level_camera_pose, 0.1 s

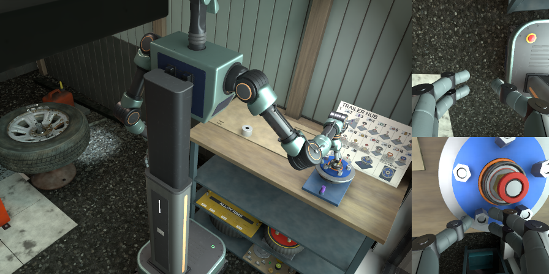R 625 1037 1168, 7 100 -5, 81 -9 -59, 22, tips 0 -20 145, 12 19 146, -12 19 146. L -233 1369 1434, -11 99 6, 73 12 -67, 30, tips 0 24 145, 12 -23 147, -12 -23 147. Base. Camera 2028, 4 62 79, 100 -6 0
R656759542507600495581491441022t500500500i500500500m500500500 L442842608489599506573512433030t500500500i500500500m500500500 B500500500

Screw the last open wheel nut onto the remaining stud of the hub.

R656759542508600498598492484022m500501501
